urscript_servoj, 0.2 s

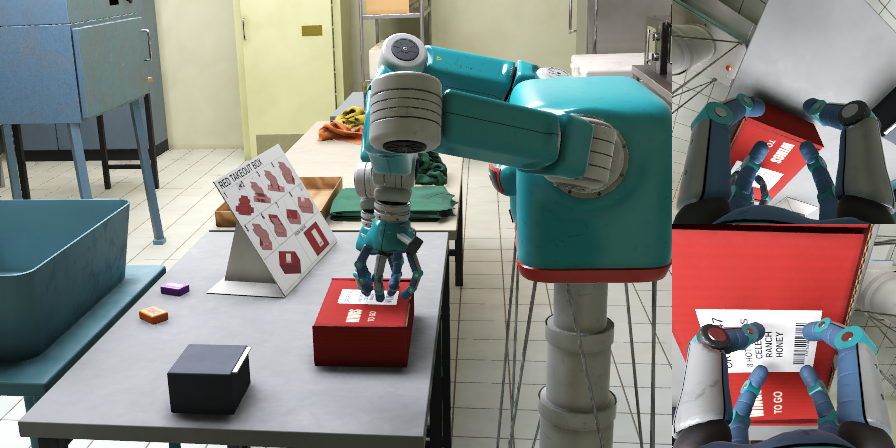R joints 109 20 -116 99 108 -46 -50, 379 -28 102, -1 0 -100, -73 69 0, 50, tips 0 -32 123, 31 0 123, 0 32 123, -32 0 123. L joints 101 61 -103 133 86 -63 -14, 343 194 178, 9 0 -100, 25 97 2, 50, tips 0 32 123, 32 0 123, 0 -31 123, -32 0 123. Torso joints 486. Base. Camera 198 1634 714, 15 -95 -28, -99 -14 -4
servoj([1.9062, 0.3557, -2.0315, 1.7281, 1.8824, -0.8077, -0.8695]) # right
rq_move(153) # right
set_thumb([0.000, -0.032, 0.123]) # right
set_index([0.031, 0.000, 0.123]) # right
set_middle([0.000, 0.032, 0.123]) # right
set_ring([-0.032, 0.000, 0.123]) # right
servoj([1.7625, 1.0699, -1.8022, 2.3221, 1.5000, -1.1007, -0.2413]) # left
rq_move(154) # left
set_thumb([0.000, 0.032, 0.123]) # left
set_index([0.032, 0.000, 0.123]) # left
set_middle([0.000, -0.031, 0.123]) # left
set_ring([-0.032, 0.000, 0.123]) # left
set_torso([0.486])
set_base([0.000, 0.000, 0.0000])

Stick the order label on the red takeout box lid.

servoj([1.8837, 0.3407, -2.0416, 1.7139, 1.8640, -0.7967, -0.8623]) # right
rq_move(152) # right
set_thumb([0.000, -0.032, 0.124]) # right
set_index([0.032, 0.000, 0.123]) # right
servoj([1.7627, 1.0701, -1.8023, 2.3235, 1.4988, -1.1007, -0.2399]) # left
set_middle([0.000, -0.032, 0.123]) # left
